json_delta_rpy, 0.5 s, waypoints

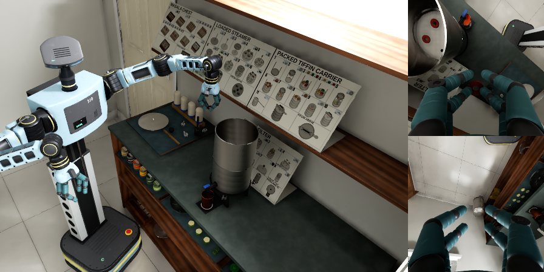R 383 -309 357, 29 0 -96, 0 100 0, 30, tips 18 -23 131, 19 23 131, -19 23 131, -19 -24 131. L 569 362 461, 1 -4 -100, -96 -28 0, 12, tips 18 16 129, 19 -12 128, -19 -15 132, -19 15 131. Base. Camera 1191 -789 1317, -38 68 -62, 85 52 5

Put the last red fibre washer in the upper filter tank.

{"right": {"position": {"x": 0.4, "y": -1.0, "z": -0.4}, "thumb": {"thumb_x": 0.0, "thumb_y": -0.7, "thumb_z": -0.1}, "index": {"index_x": 0.0, "index_y": 0.4, "index_z": -0.1}, "middle": {"middle_x": 0.0, "middle_y": 0.5, "middle_z": 0.0}, "ring": {"ring_x": 0.0, "ring_y": -0.4, "ring_z": -0.1}}, "left": {"position": {"x": 0.7, "y": -1.0, "z": 0.3}, "rotation": {"roll": 0.0, "pitch": 0.1, "yaw": 0.0}, "grip": 0.10, "thumb": {"thumb_x": 0.0, "thumb_y": 0.2, "thumb_z": 0.1}, "index": {"index_x": 0.0, "index_y": 1.1, "index_z": 0.2}, "middle": {"middle_x": 0.0, "middle_y": 11.1, "middle_z": -4.4}, "ring": {"ring_x": 0.0, "ring_y": -11.0, "ring_z": -4.4}}, "base": {"forward": 119.6, "left": -47.1, "turn_left": 3.7}}
